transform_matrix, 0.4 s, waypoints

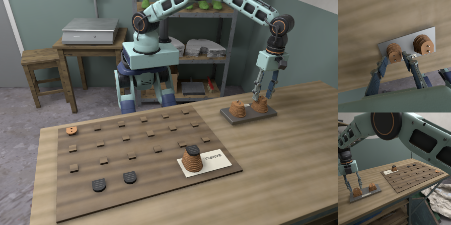R 583 348 908, -1 0 -100, -2 -100 0, 53. Base. Camera 1287 -323 1407, -78 29 -56, 33 94 2
matrix: 1.000 -0.019 -0.006 0.583 -0.019 -1.000 0.000 0.348 -0.006 0.000 -1.000 0.908; gripper: 0.053
base: 0.000 0.000 0.000

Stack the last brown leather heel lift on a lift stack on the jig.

matrix: 1.000 -0.019 -0.005 0.578 -0.019 -1.000 0.000 0.297 -0.005 0.000 -1.000 0.932
